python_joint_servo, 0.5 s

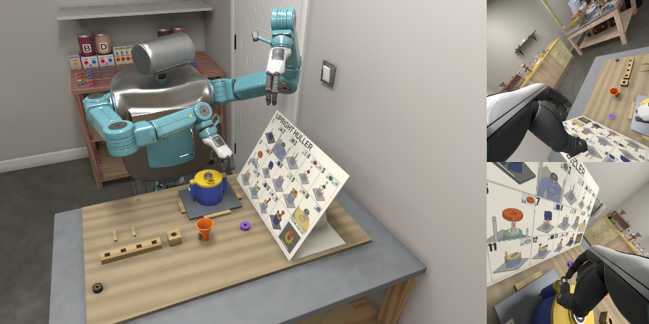R joints 107 -4 -87 105 58 -91 89, 424 133 138, 0 0 -100, 94 34 0, 3, tips 17 33 107, 19 57 108, 6 45 65. L joints 125 41 -50 77 89 -110 11, 520 262 449, 0 1 -100, -86 50 0, 68, tips 15 -5 124, 23 -88 126, 7 -88 125. Torso joints 204. Base. Camera 1429 -210 881, -77 32 -55, 38 93 1
right.servo_j([1.866, -0.076, -1.523, 1.833, 1.004, -1.584, 1.555])
right.gripper.move(0.003)
right.move_thumb(0.017, 0.033, 0.107)
right.move_index(0.019, 0.057, 0.108)
right.move_middle(0.006, 0.045, 0.065)
left.servo_j([2.188, 0.714, -0.879, 1.345, 1.558, -1.923, 0.187])
left.gripper.move(0.068)
left.move_thumb(0.015, -0.005, 0.124)
left.move_index(0.023, -0.088, 0.126)
left.move_middle(0.007, -0.088, 0.125)
torso.move(0.204)
base.move(0.000, 0.000, 0.000)

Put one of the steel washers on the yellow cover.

right.servo_j([1.845, -0.054, -1.563, 1.888, 0.921, -1.569, 1.606])
right.gripper.move(0.000)
right.move_thumb(0.017, 0.035, 0.105)
right.move_index(0.020, 0.053, 0.105)
left.move_middle(0.007, -0.087, 0.125)
